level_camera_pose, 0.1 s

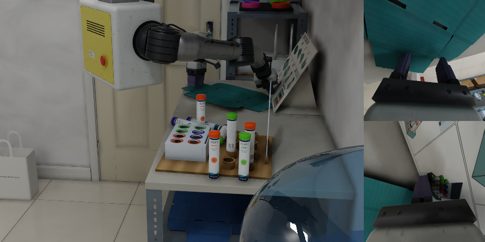R 397 634 2185, 40 82 41, 91 -30 -30, 0. L 61 627 2275, -7 99 -10, -55 -12 -83, 59. Base. Camera 1528, 0 34 94, 100 0 0
R599659796540582541591470470000 L515657819493599490445488417059 B500500500

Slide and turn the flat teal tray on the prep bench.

R603659795543580541590468470000 L523657829493599491437489423059
